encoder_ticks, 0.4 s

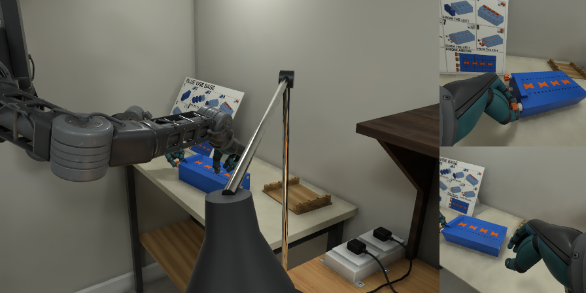R joints 72 54 -81 91 90 -43 19, 609 -184 144, -14 35 -93, 93 36 0, 20, tips 15 29 124, 24 64 125, 6 64 125, -10 40 66. L joints 4 13 -16 113 15 -66 62, 538 111 54, 16 -63 -76, -90 -41 15, 6, tips 15 -32 124, 15 -62 125, 7 -44 72, -10 -40 63. Torso joints 428. Base. Camera 271 -1178 595, 29 89 -34, 95 -31 0
2867,2658,1124,3087,3067,1557,2262,20,15,29,124,24,64,125,6,64,125,-10,40,66,2090,2201,1866,3329,2215,1296,2758,6,15,-32,124,15,-62,125,7,-44,72,-10,-40,63,428,0,0,2048

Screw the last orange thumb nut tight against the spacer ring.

2867,2658,1124,3087,3067,1557,2262,21,15,29,124,24,64,125,6,64,125,-10,40,66,2065,2204,1854,3343,2162,1351,2755,0,17,-52,117,18,-42,118,7,-44,67,-10,-41,59,428,0,0,2048
